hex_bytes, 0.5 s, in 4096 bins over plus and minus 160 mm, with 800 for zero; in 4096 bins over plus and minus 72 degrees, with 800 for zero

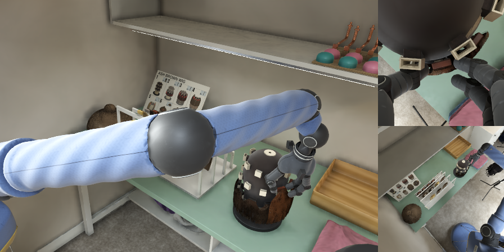R 348 641 778, -5 96 28, 100 4 5, 35, tips 0 -30 177, 15 28 178, -15 27 178. Base. Camera 850, 2 47 88, 100 -5 0

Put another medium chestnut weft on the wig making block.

77B82D673800800800C5E800800800800800800800800800800800800
